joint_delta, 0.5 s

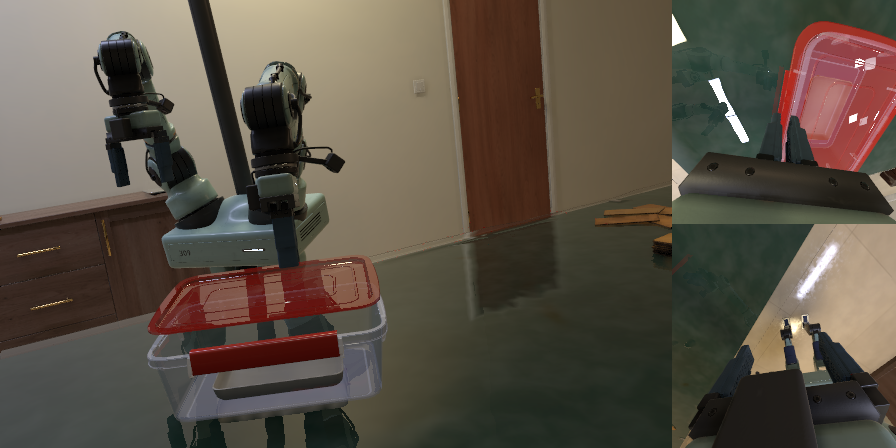R joints -55 35 -21 75 -9 78 37, 356 72 262, 0 0 -100, 0 -100 0, 94. L joints 17 43 -3 45 -15 69 -87, 509 431 134, 13 6 -99, 92 36 14, 12. Torso joints 282. Camera 1218 794 330, -91 -36 -19, -34 93 -13

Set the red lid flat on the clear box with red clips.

R500500500501500500500500 L506531502457503508493488
